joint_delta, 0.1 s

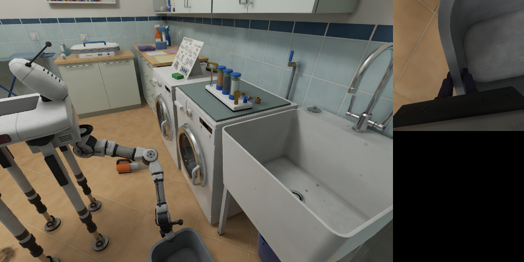R joints 19 75 121 80 -72 -59 -109, 522 -442 132, 10 -1 -100, -2 -100 1, 23. Torso joints 185. Base. Camera 346 -1067 1307, 43 73 -53, 86 -51 -1

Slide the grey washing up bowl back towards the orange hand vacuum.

R467517524545507508484477 B500500500
